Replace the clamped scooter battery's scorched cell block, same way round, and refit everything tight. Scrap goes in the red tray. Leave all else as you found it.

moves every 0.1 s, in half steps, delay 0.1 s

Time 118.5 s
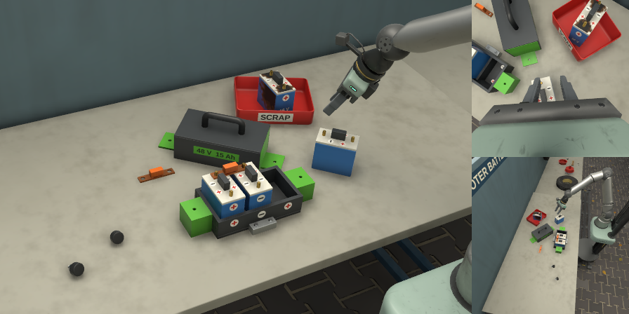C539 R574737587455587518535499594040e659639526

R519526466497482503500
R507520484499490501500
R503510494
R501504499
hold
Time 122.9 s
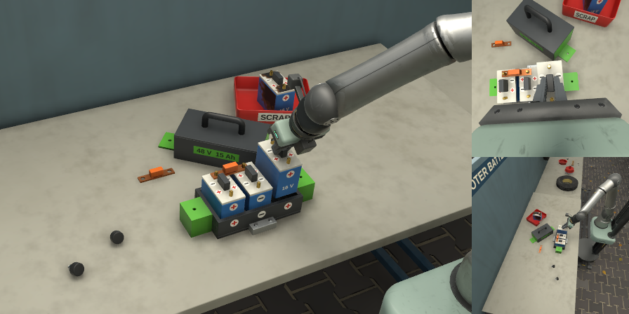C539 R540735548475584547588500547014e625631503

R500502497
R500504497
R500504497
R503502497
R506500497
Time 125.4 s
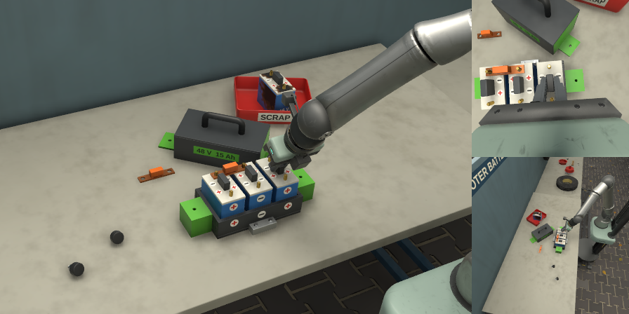C539 R539748549477587543589500547014e618635511

hold
hold
R501494499
hold
hold
hold
R500500500500500500522
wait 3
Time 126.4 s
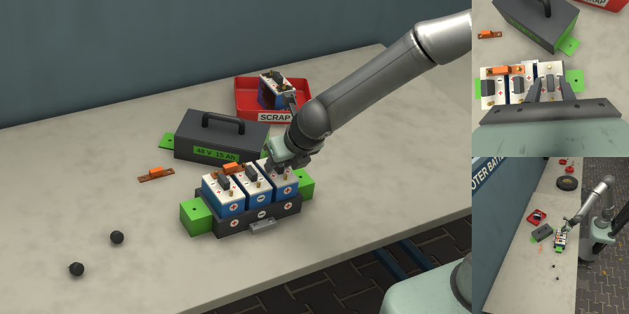C539 R539748549477587543588500547036e618635511

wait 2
R501484499
R501468499501498499500
R497458500504488493500
R489458503507476487500
R472462506511458480500
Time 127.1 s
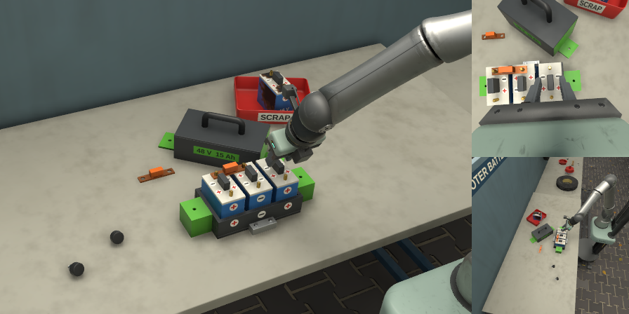C539 R539740549477587544585496552036e622633508

R454470511515444473500
R439484517518438467500
R432494518519434466503
R431502517519434469500e460538556
R431506517519434469500
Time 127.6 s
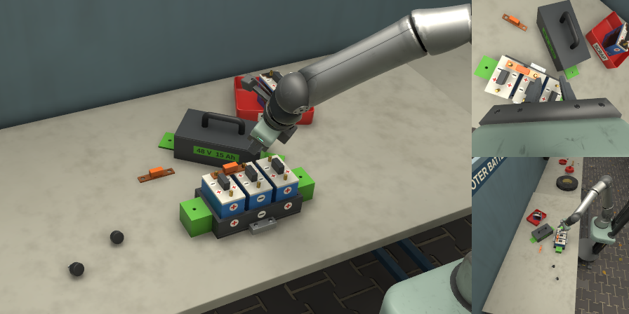C539 R524735553477587544540467585039e614640520

R431508517521432467500
R432512515519432466500
R432514515519434466500
R432516518521434467503
R432516515521434467500
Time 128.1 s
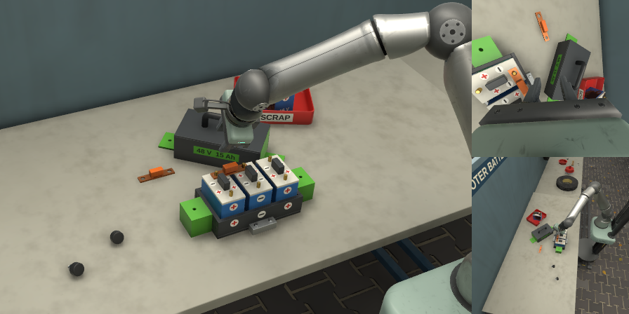C539 R505738558477586545470450581039e601653531

R435518515521434467500e450556526
R435522515521434467500
R437524517521434464500
R437528514521434464500
R438534515521434467503
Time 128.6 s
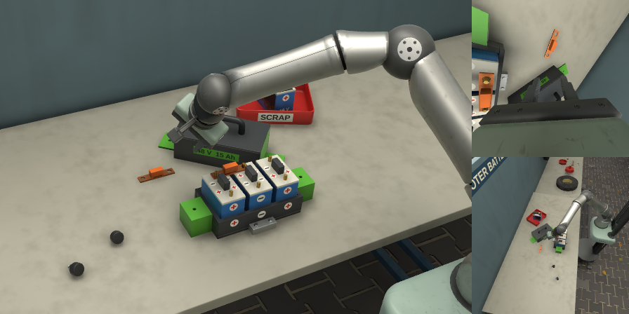C539 R487744562477585546415459534042e586669535

R444540515521432467500
R449544512522434466500
R461550509521438467500e463558501
R473550505518444470500e475548503
R486540503514458477500
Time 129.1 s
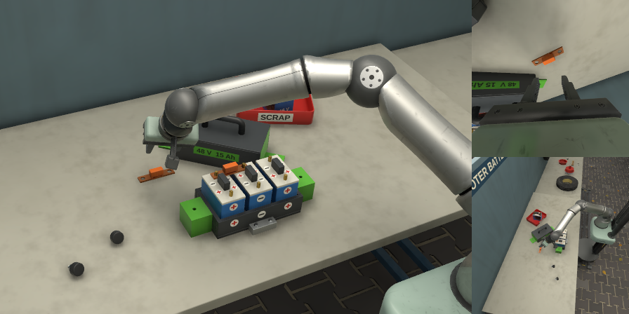C539 R474757565476585547405489471045e575685535

R493528502508472486500
R499518501504486493500
R501510501
hold
hold
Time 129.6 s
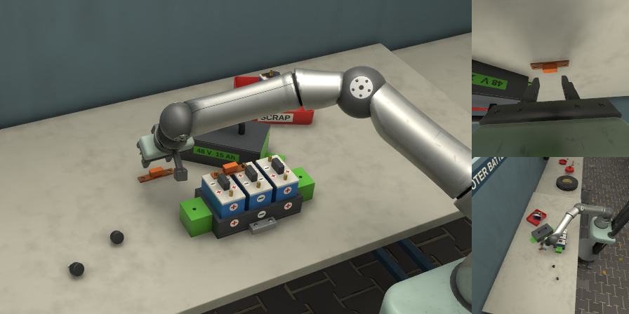C539 R472763566475584548411500454045e574688535

hold
R500512500
R499524499500498500500
R499530499
R500526500
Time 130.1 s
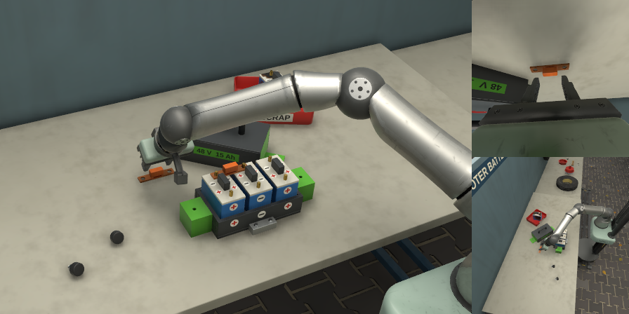C539 R472766565475584548412500453045e573689536

R500518500
R500512500
hold
hold
hold
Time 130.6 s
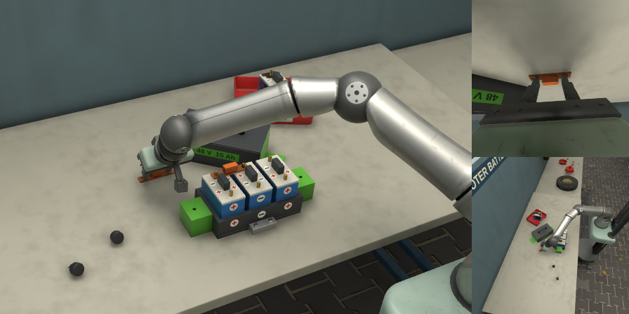C539 R472770566475584548412500453045e573691536

R500500500500500500460
R500500500500500500460
R500500500500500500461
hold
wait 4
R501482499
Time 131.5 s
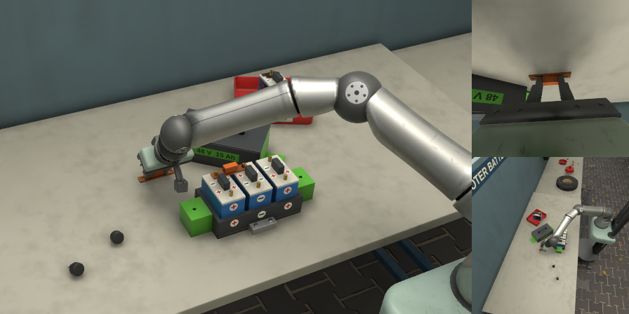C539 R472770566475584548412500453031e573691536

R504462499
R518444493e523460505
R538434484e538442509
R562428473e557420507
R580430466e569410503
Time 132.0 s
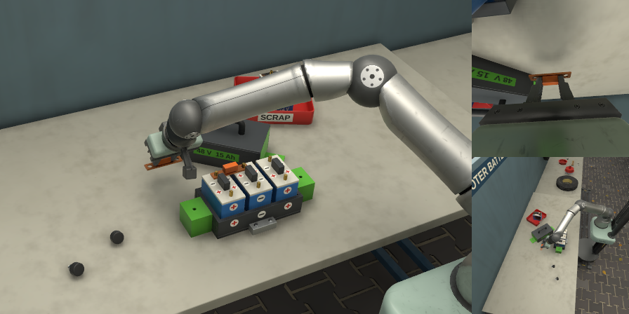C539 R480755562474584548412500453031e581677537

R593436461500502500500e576408496
R600442457
R602446454
R605450454
R605456454
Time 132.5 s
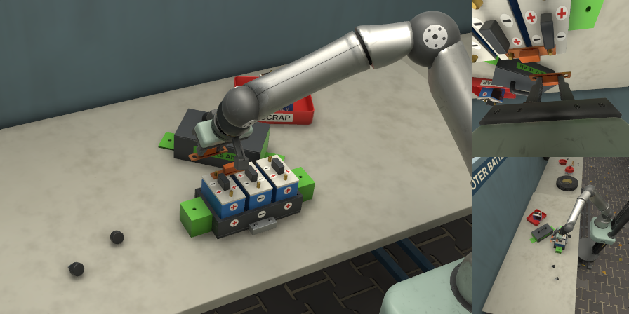C539 R508739550474584548411500454031e604651531

R605462454e587430456
R600476457
R590492462
R569514469
R548532479
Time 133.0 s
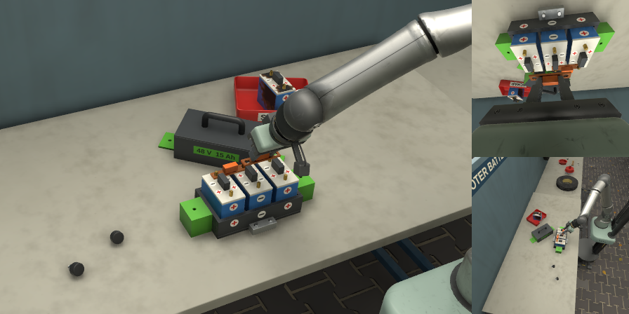C539 R533734539474584548411500454031e623636518

R525540488499500499500
R511536494
R504524499
R500512500
R500504500
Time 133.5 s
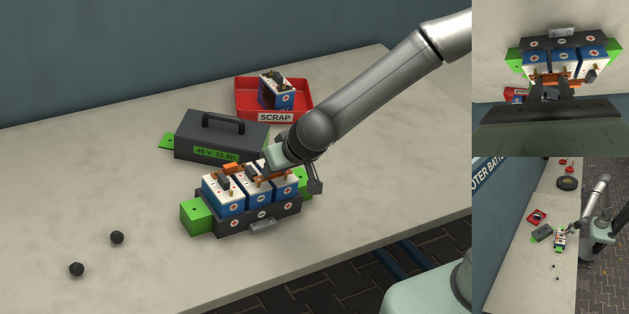C539 R537742538475584548411500454031e622637519

hold
hold
hold
hold
R500504500
R500510500500502500500
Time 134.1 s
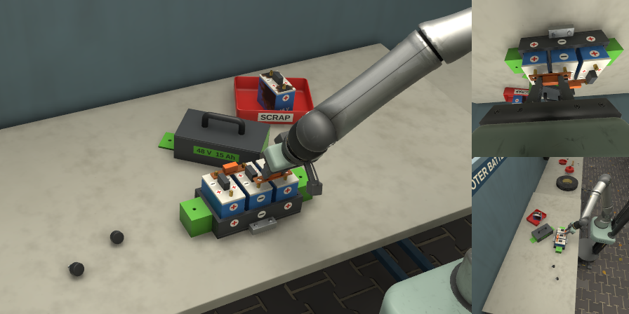C539 R536742538475584548411500454031e622637519

R499512499
R499510499
R500510500
R500512500
R500510500
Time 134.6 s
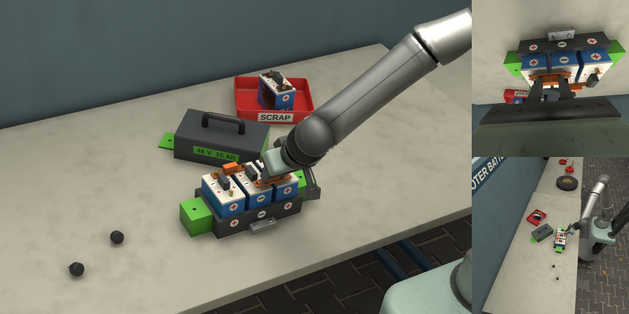C539 R536745538475584548411500455031e619639521

R500508500
hold
hold
R500500500
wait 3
R500500500500500500510
R500500500500500500504
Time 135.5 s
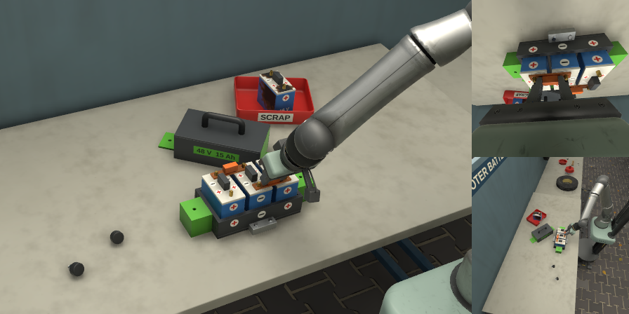C539 R536747538475584548411500454040e619639521

hold
hold
hold
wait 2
R500484500
R500468500499502501500
